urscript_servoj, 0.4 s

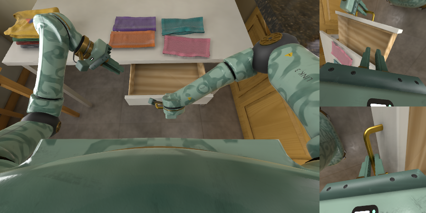R joints 84 11 -128 109 -162 79 6, 369 -48 700, 29 1 -96, 96 2 29, 12. L joints 35 27 -13 108 118 -133 -92, 464 169 886, 0 -58 -82, -3 82 -58, 15. Torso joints 283. Base. Head 0 69. Camera 146 0 1291, 36 0 -93, 0 -100 0
servoj([1.4662, 0.1984, -2.2309, 1.9049, -2.8240, 1.3728, 0.1115]) # right
rq_move(228) # right
servoj([0.6033, 0.4643, -0.2331, 1.8878, 2.0663, -2.3203, -1.6013]) # left
rq_move(221) # left
set_torso([0.283])
set_base([0.000, 0.000, 0.0000])
set_head([0.0016, 1.2002])

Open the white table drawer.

servoj([1.4594, 0.1982, -2.2287, 1.9324, -2.8135, 1.3888, 0.1239]) # right
rq_move(255) # right
servoj([0.6021, 0.4653, -0.2328, 1.8909, 2.0668, -2.3199, -1.6001]) # left
